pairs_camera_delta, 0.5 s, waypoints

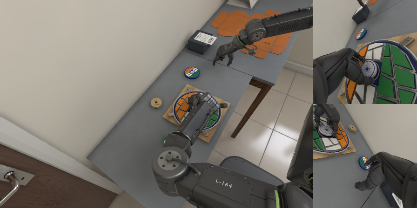R 323 -200 868, 9 55 83, -99 -5 14, 37, tips 13 6 104, 13 73 106, 5 37 62, -8 34 55, -18 33 50. L 197 17 835, 10 55 83, 16 81 -56, 33, tips 13 -8 105, 13 -71 106, 5 -37 59, -8 -35 52, -18 -33 47. Base. Camera 757, -9 -55 -83

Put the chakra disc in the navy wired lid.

R: position x=+0 y=+0 z=+0 grip=-1 thumb thumb_x=+0 thumb_y=+0 thumb_z=+0 index index_x=+0 index_y=+0 index_z=+0 middle middle_x=+0 middle_y=+0 middle_z=+0 ring ring_x=+0 ring_y=+0 ring_z=+0 little little_x=+0 little_y=+0 little_z=+0 | L: position x=-1 y=+5 z=+7 rotation rx=+0.1 ry=-0.2 rz=+0.1 grip=+2 thumb thumb_x=+0 thumb_y=+2 thumb_z=+0 index index_x=+0 index_y=-2 index_z=+0 middle middle_x=+0 middle_y=+0 middle_z=+1 ring ring_x=+0 ring_y=+0 ring_z=+0 little little_x=+0 little_y=+0 little_z=+0 | base forward=+0 left=+0 turn_left=+0.0
